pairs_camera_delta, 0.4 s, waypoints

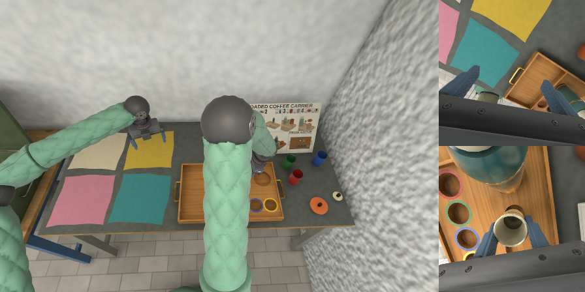R 142 128 1094, -28 57 77, -4 -81 58, 46. L -298 -14 947, -3 58 82, 94 -26 22, 110. Base. Camera 1902, 3 -58 -82

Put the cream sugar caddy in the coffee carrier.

R: position x=-9 y=+15 z=+21 rotation rx=+0.3 ry=-0.1 rz=+0.1 grip=-10 | L: position x=+0 y=+0 z=+0 | base forward=+0 left=+1 turn_left=+0.0
